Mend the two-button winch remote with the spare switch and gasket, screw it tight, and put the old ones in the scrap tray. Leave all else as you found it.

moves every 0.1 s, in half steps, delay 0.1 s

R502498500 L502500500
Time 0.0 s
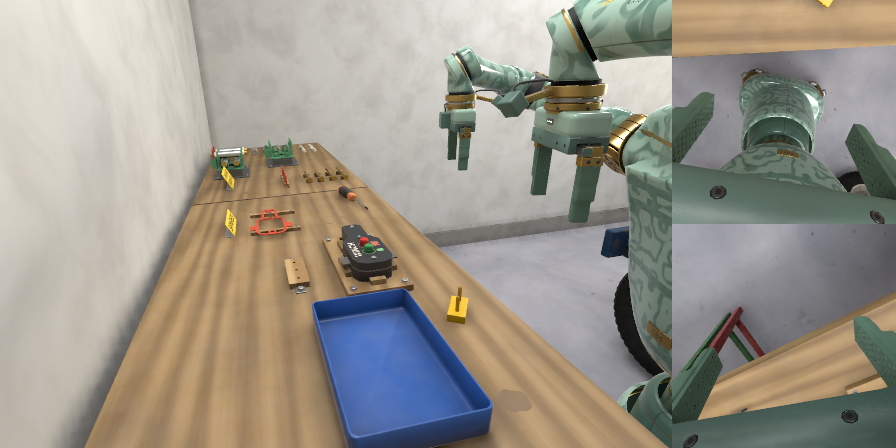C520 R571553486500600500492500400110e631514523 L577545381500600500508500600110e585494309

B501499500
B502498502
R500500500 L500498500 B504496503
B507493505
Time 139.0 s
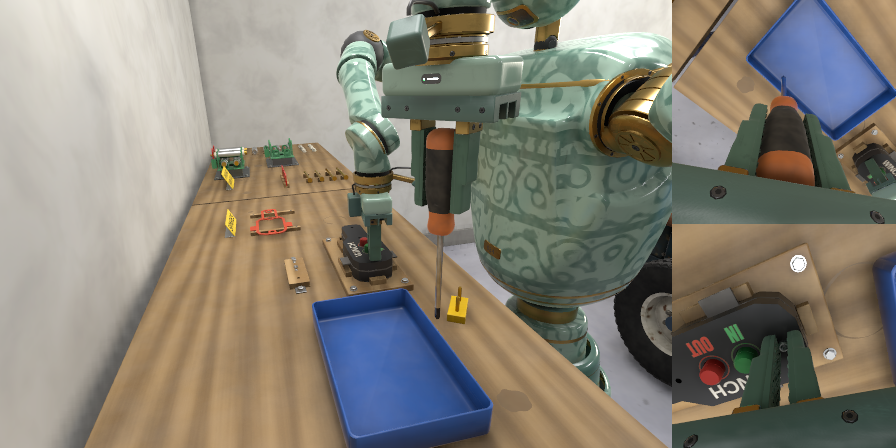C520 R513579415500600500523500403008e513491479 L524529341500600500432500573029e590486312

R502498500500406500500
R502498500498404498500
R502498500498404498500
R502500500500406500500
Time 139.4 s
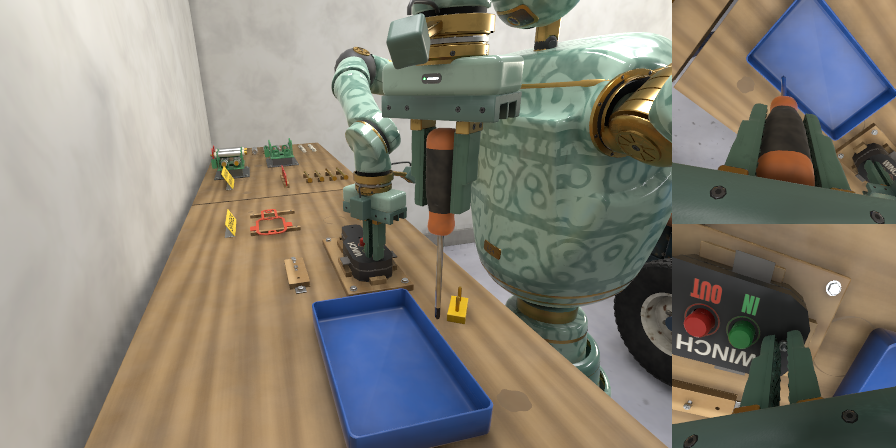C520 R513579415500600500580500440008e510499483 L524529341500600500432500573029e590486312

R502500500500406500500
R502498500498406500500
R500498500498412500500
R502494500500444500500
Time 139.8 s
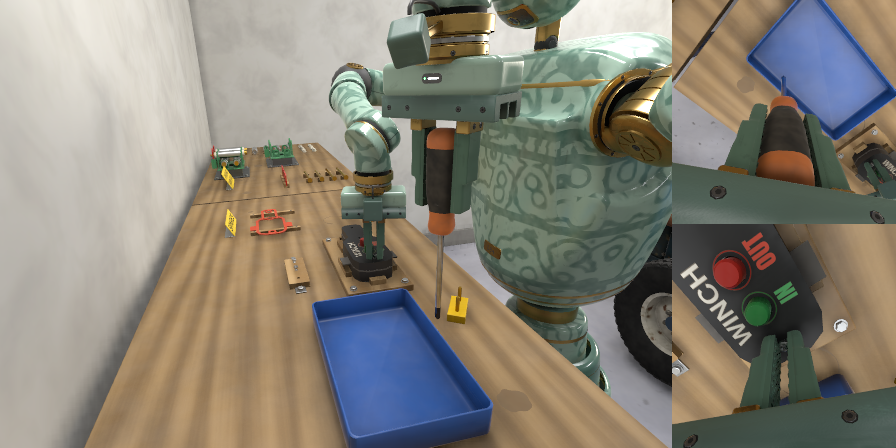C520 R513579415500600500600500505008e508507485 L524529341500600500432500573029e590486312

R502490500500478500500
hold
hold
hold
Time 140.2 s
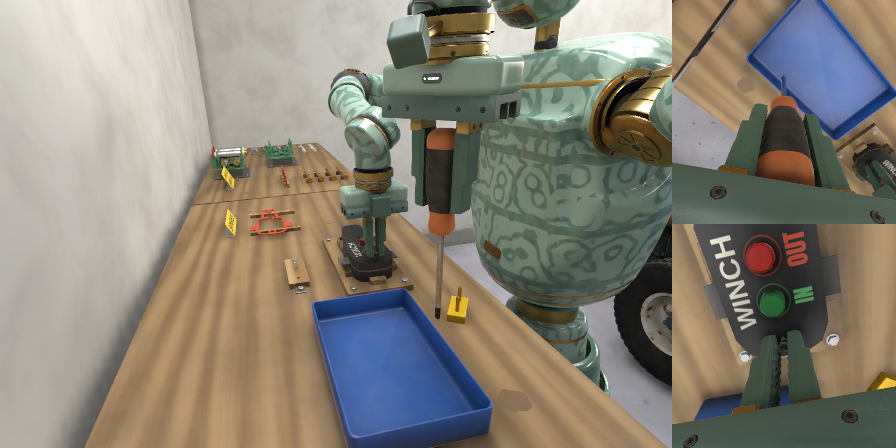C520 R513577415500600500598500522008e508507485 L524529341500600500432500573029e590486312

R500474500
R496450501
R464454505
R429476508
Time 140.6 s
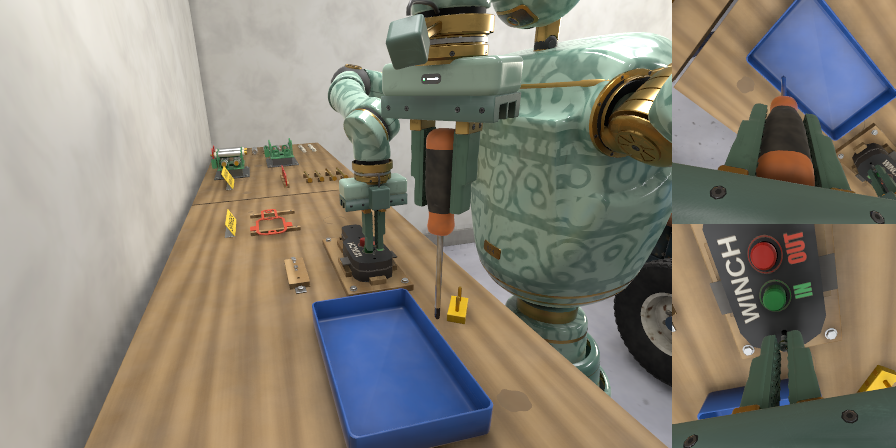C520 R512571415500600500598500522008e509503486 L524529341500600500432500573029e590486312

R404502509
R398520510
R398534512
R404540511
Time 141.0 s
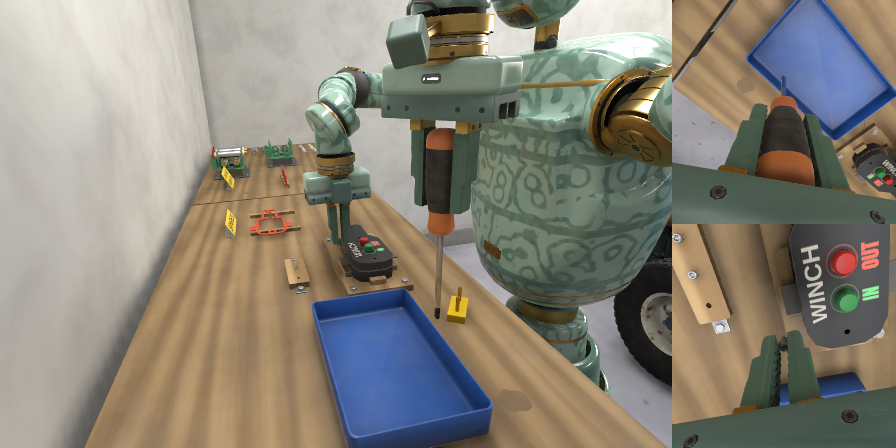C520 R492572417501600500598499521008e508509486 L524529341500600500432500573029e590486312

R421546508
R442548506
R469538502
R490522500
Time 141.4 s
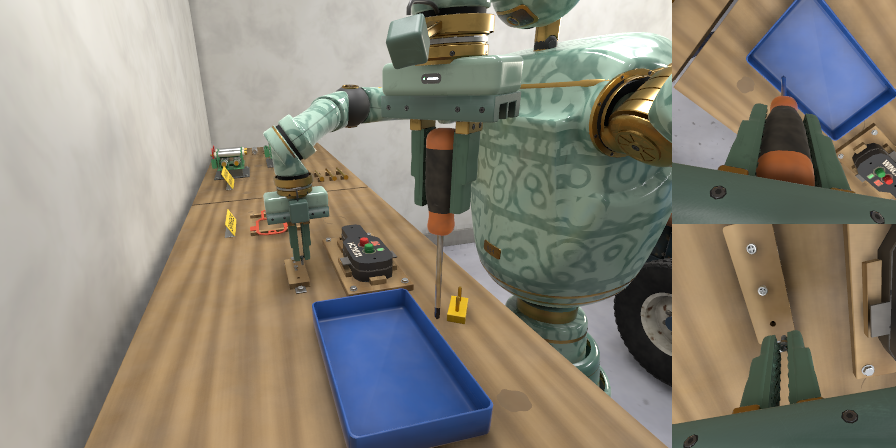C520 R477582420501600501598499521008e508517483 L524529341500600500432500573029e590486312

R500508500
R502502500
hold
hold
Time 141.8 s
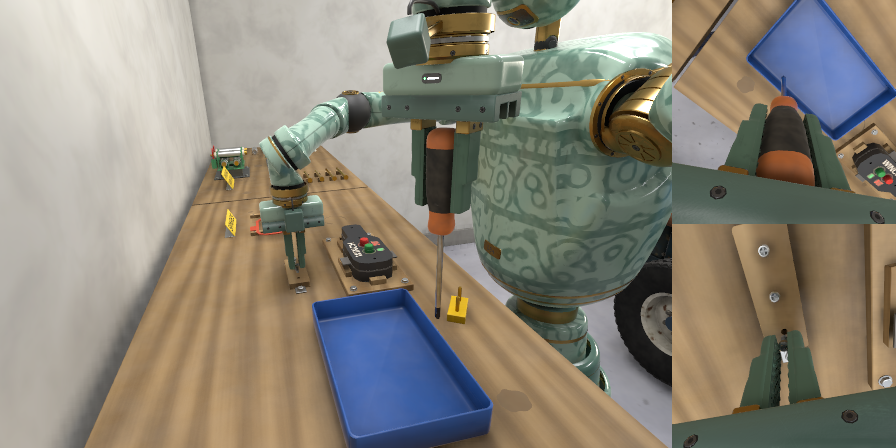C520 R476584420500600501598500521008e508518483 L524529341500600500432500573029e590486312

hold
R502500500498500500500
R502502502
R502506502
R500508500
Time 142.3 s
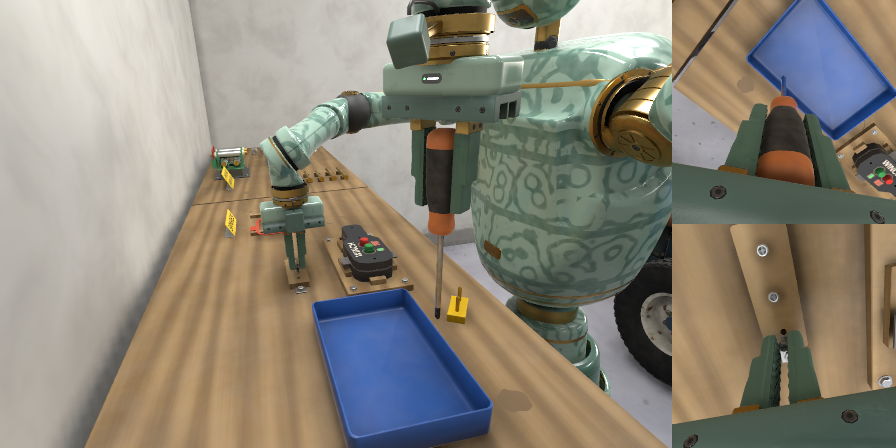C520 R476585420500600500598500522008e508519484 L524529341500600500432500573029e590486312

R500510500
R502512500e500500498
R502512500
R500508500
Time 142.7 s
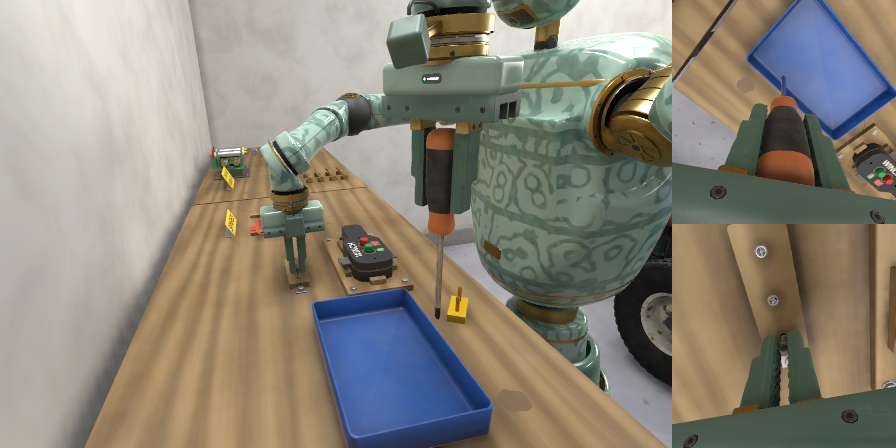C520 R477587420500600500598500522008e508519483 L524529341500600500432500573029e590486312

R500510500
R502508500
R502504500
hold
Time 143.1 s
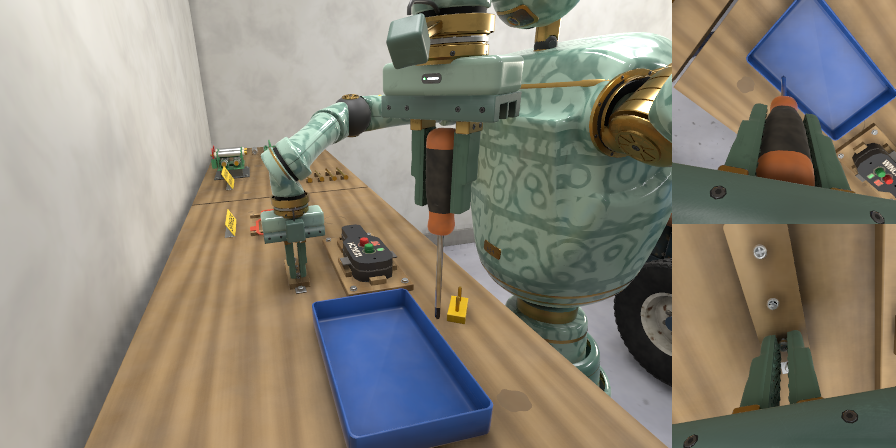C520 R477589420500600500598500522008e508520483 L524529341500600500432500573029e590486312

hold
R500498500500500500540
R500498500500500500540
R502498500500500500540
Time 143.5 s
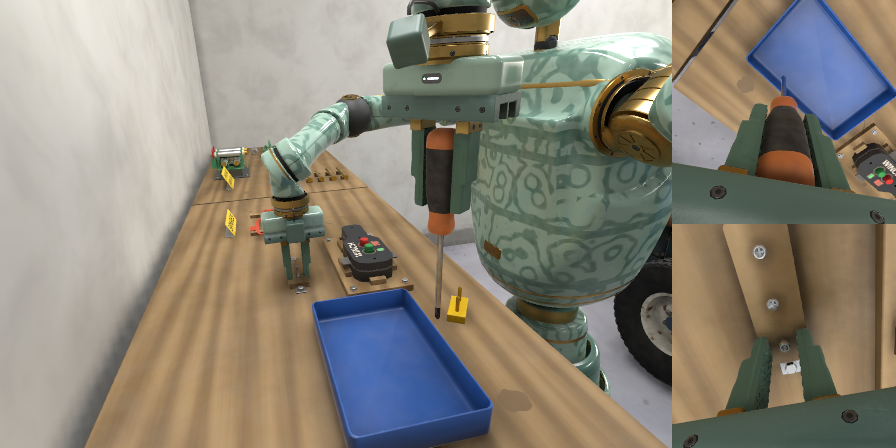C520 R476589420500600500598500522048e508520483 L524529341500600500432500573029e590486312

R502500502500500500540
R500500502500500500539
hold
hold
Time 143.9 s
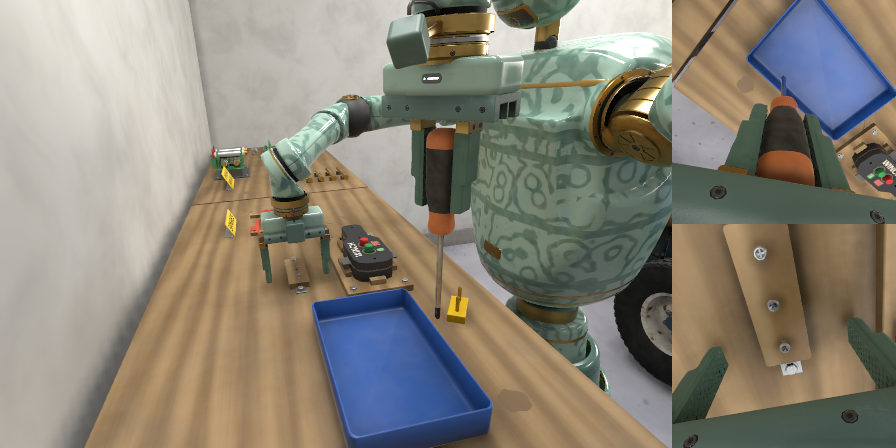C520 R476589420500600500598500522100e508521483 L524529341500600500432500573029e590486312

R502498500
R502490500
R502476500
R507456504
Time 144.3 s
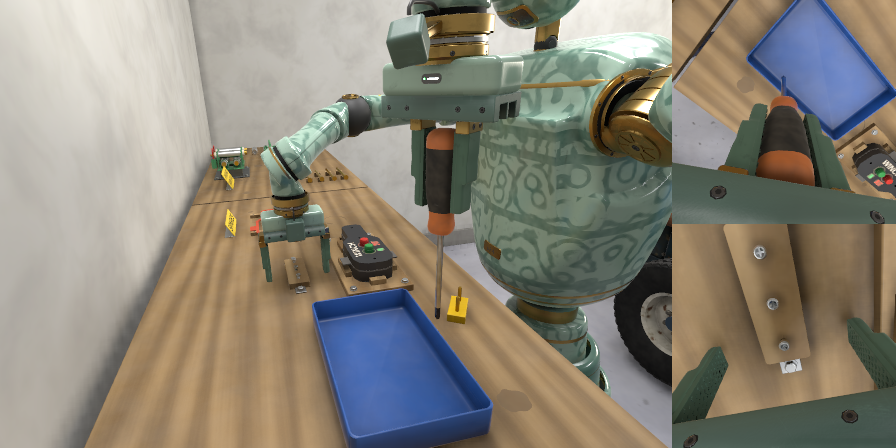C520 R476587420500600500598500522100e508519483 L524529341500600500432500573029e590486312

R524438511
R543430519
R564436527
R579446534
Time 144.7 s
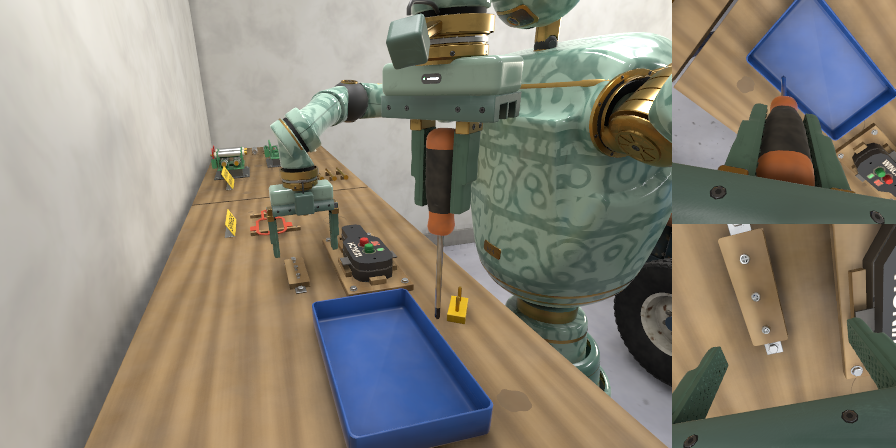C520 R485574423500600500598500521100e507510491 L524529341500600500432500573029e590486312

R586460538
R588474538
R588494538502500498500
R575512534
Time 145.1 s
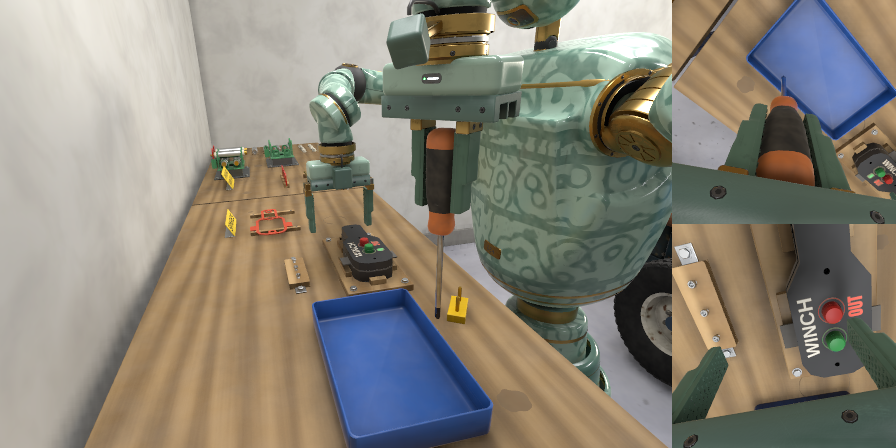C520 R503568430499600499598501521100e508502501 L524529341500600500432500573029e590486312

R549528522
R525530509
R509516504
hold
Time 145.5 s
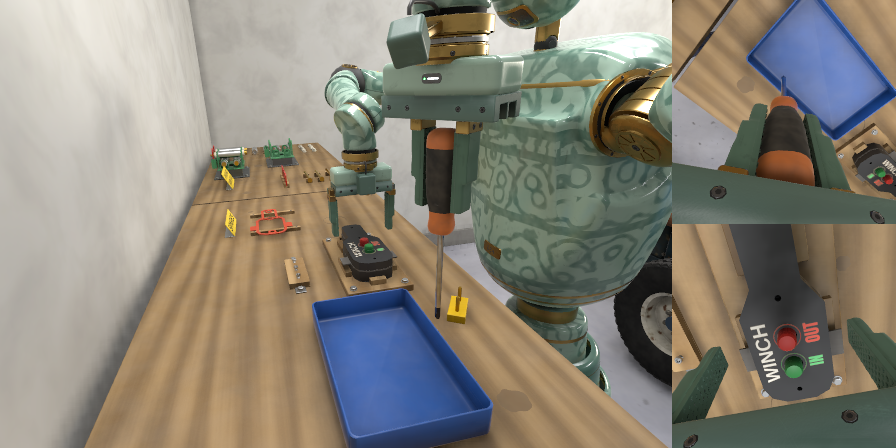C520 R509573433500600500598500522100e507504503 L524529341500600500432500573029e590486312

hold
hold
R500518500500502500500
R500538500
R502544500
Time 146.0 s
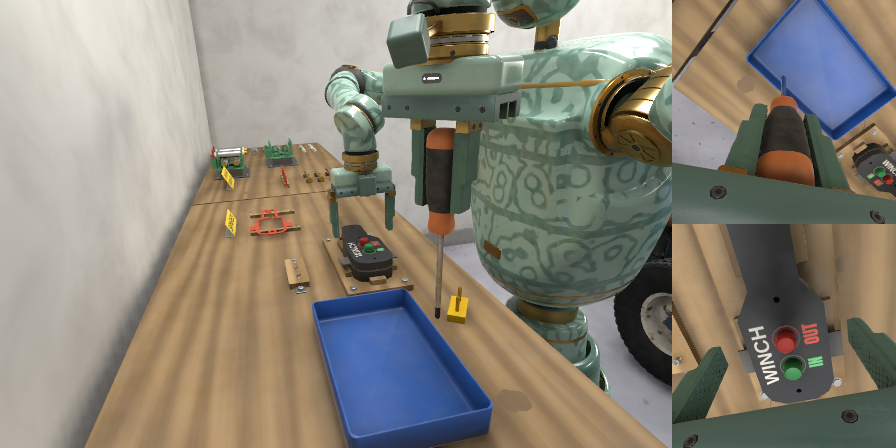C520 R509576433500600500598500521100e507507503 L524529341500600500432500573029e590486312

R502538500
R502522500
hold
hold
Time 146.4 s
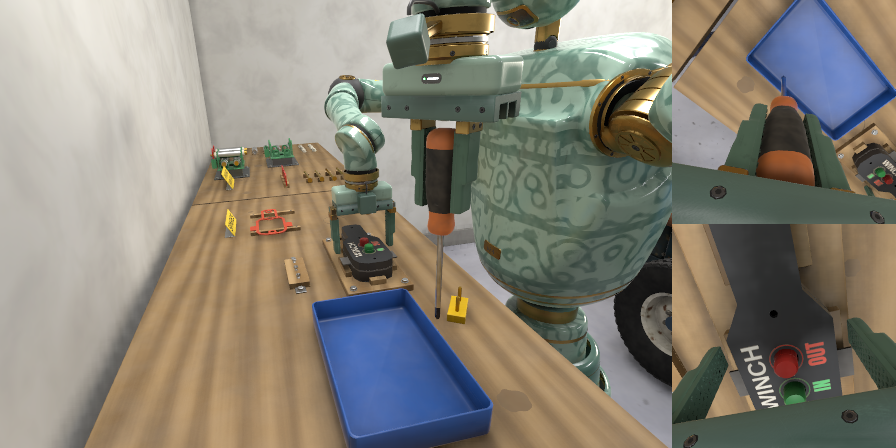C520 R509582433500600500598500521100e507510503 L524529341500600500432500573029e590486312

hold
R500500500500500500469
hold
hold
R502498500
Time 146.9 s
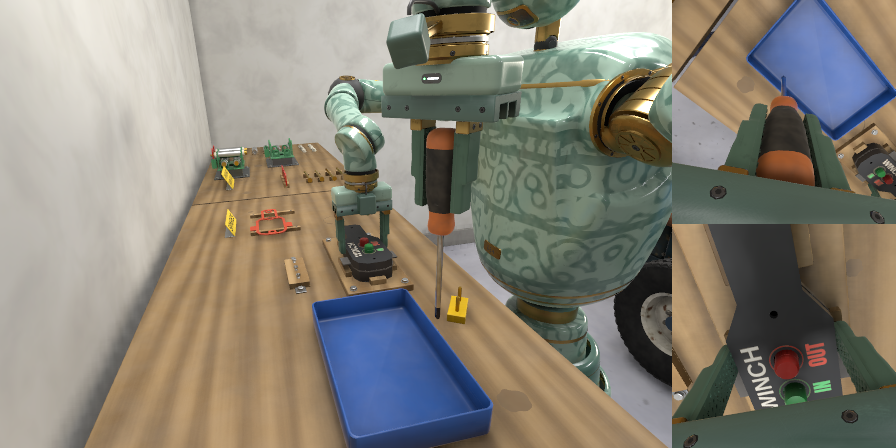C520 R509582433500600500598500521078e507510503 L524529341500600500432500573029e590486312

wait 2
R502480500
R502446500
R500420512
R496414530
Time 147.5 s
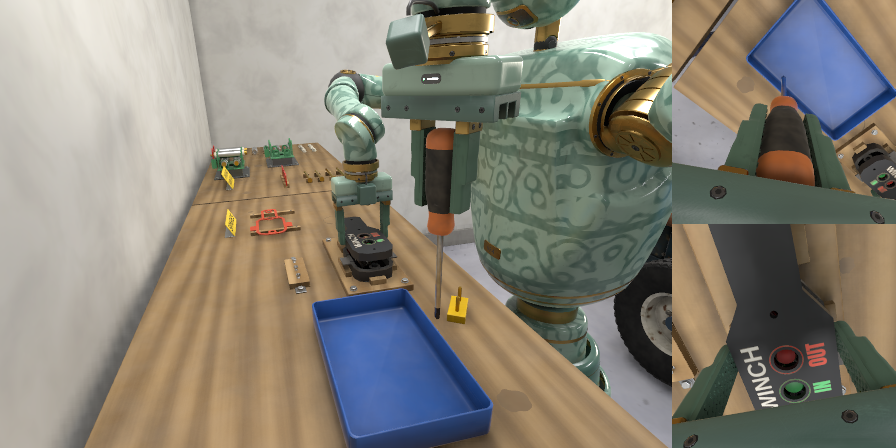C520 R509573434500600500598500521078e507504504 L524529341500600500432500573029e590486312

R488430557
R481454584
R479478602
R478498608
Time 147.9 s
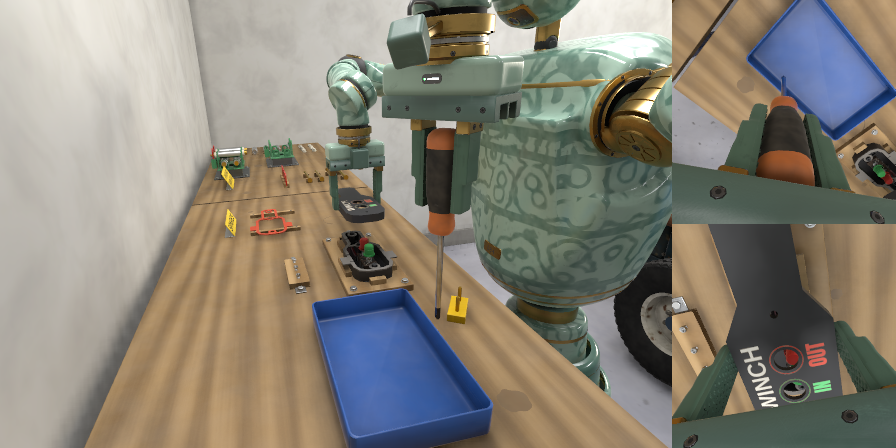C520 R506562449500600499598500521078e511498521 L524529341500600500432500573029e590486312

R478514606
R479526604
R479536602
R480544600
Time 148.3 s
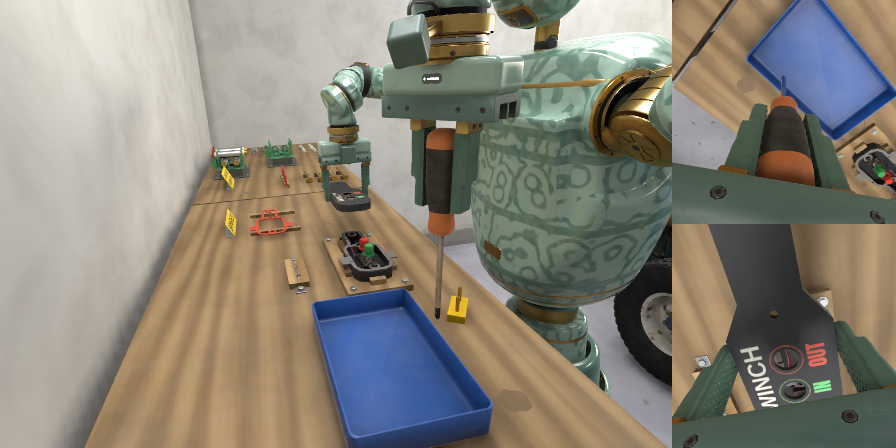C520 R501567471501600500598500521078e519504541 L524529341500600500432500573029e590486312

R479554592500502502500
R481566584
R486574567
R490578547
